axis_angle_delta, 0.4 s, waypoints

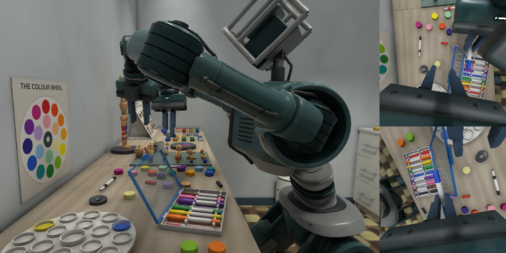R 349 -79 209, 0 29 -96, 98 -20 -7, 11. L 431 -14 255, 2 -36 -93, -96 27 -12, 33. Base. Camera 289 728 331, -1 -99 -13, -100 1 1

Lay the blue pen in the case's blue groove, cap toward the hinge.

right position: -5.0 4.0 -1.0; rotation: -0.17 -0.22 0.96 41.0; gripper: 0.0
left position: -0.4 1.4 0.0; rotation: 0.17 0.44 0.88 39.2
base: 0.0 0.0 0.0
